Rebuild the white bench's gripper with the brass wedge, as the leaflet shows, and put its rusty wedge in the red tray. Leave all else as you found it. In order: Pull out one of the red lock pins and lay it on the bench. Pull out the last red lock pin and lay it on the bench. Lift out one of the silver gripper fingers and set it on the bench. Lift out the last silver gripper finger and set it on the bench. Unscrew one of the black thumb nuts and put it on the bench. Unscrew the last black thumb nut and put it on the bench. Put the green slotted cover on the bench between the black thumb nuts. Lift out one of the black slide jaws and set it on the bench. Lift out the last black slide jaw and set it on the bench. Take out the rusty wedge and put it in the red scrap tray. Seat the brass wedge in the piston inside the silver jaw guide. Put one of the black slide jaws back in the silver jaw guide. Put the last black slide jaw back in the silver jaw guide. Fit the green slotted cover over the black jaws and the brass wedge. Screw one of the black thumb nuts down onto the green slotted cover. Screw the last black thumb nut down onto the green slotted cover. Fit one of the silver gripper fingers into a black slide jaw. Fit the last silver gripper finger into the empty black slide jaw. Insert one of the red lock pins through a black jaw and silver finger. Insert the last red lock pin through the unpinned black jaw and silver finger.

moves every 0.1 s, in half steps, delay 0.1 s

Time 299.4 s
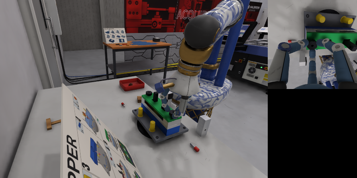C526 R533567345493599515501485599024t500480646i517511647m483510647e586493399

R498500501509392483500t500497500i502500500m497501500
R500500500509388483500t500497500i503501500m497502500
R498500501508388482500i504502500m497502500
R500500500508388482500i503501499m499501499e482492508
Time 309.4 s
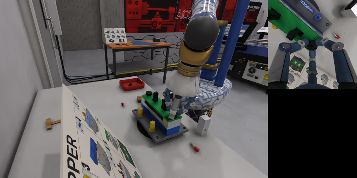C526 R533567345493599515545517412022t500481647i517507646m483510646e567487409

R497500499492612518500i493501498
R497498499492612518500
R498498501492612518500
R498500501492612518500
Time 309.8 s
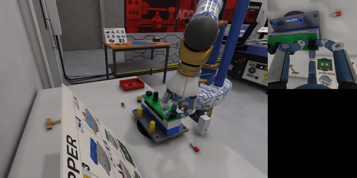C526 R533567345493599515464512407022t500481647i516508646m483509647e571488407

R498500501492612518500e527506487
R498500501492614518500
R498500501492612518500
R498500501492612518500
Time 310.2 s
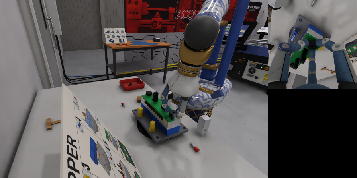C526 R534567345493599515407499463022t500481646i516509646m482509647e576489405

R498500501492612518500
R498500501492612518500i493500498m507495496
R498500501492612518500
R498500501492612518500
